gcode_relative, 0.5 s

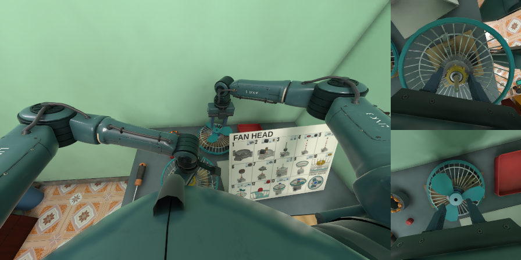R 543 -187 906, 0 -1 -100, -7 -100 1, 48. L 297 -17 885, 0 0 -100, -76 64 0, 58. Base. Head -8 48. Camera 107 -11 1370, 66 -9 -74, -14 -99 0

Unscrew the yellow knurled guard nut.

T2 G91 G1 X0.1 Y-0.2 Z-0.4 A0.3 B0.0 C-64.6 S58.4
